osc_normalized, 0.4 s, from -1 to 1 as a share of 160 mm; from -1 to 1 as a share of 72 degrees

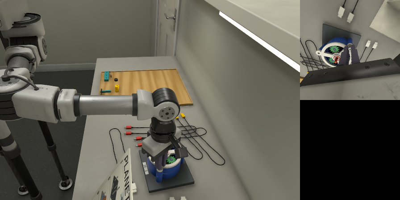R 678 -393 100, 0 -1 -100, -80 -60 0, 9. Base. Camera 587 -802 641, 11 80 -59, 99 -12 2

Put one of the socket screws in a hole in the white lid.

[0.000, 0.000, -0.031, 0.000, 0.000, 0.000, 0.89, 0.000, 0.000, 0.000]
